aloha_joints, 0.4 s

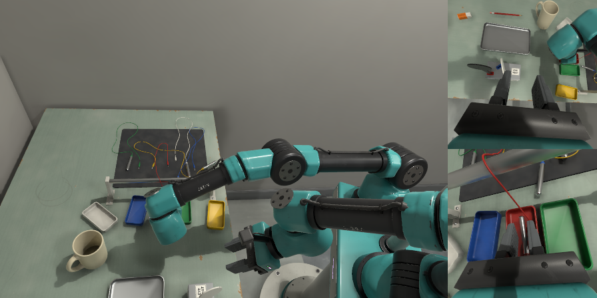R joints -30 86 35 112 -82 117, 751 134 27, 40 -64 -65, -89 -44 -11, 20. L joints -2 7 130 76 -30 105, 482 320 236, 69 25 -68, 34 -94 0, 40. Camera 496 637 896, 12 -70 -71, -95 -28 12
[-0.032, 0.123, 2.265, 1.335, -0.527, 1.824, 0.43, -0.532, 1.494, 0.605, 1.960, -1.439, 2.037, 0.21]

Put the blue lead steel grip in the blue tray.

[-0.033, 0.123, 2.266, 1.335, -0.527, 1.825, 0.43, -0.538, 1.448, 0.661, 1.969, -1.435, 2.050, 0.21]
